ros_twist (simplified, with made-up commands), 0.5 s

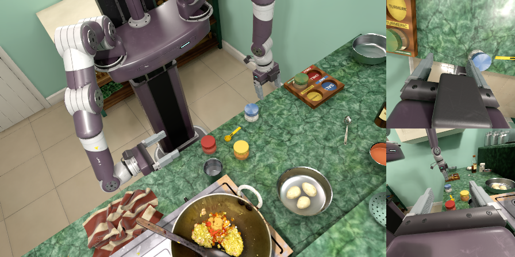R 400 -186 237, 3 100 -1, 100 -3 0, 86. L 355 306 106, 16 7 -98, 0 -100 -7, 82. Base. Camera 974 -307 1050, -56 22 -80, 55 82 -16

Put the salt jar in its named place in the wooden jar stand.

right_twist: {linear: {x: 0.000, y: 0.000, z: 0.000}, angular: {x: 0.00, y: 0.00, z: 0.00}}
right_gripper: {position: 0.086}
left_twist: {linear: {x: -0.006, y: -0.072, z: 0.004}, angular: {x: -0.03, y: -0.09, z: 0.07}}
left_gripper: {position: 0.082}
cmd_vel: {linear: {x: 0.000, y: 0.000}, angular: {z: 0.000}}
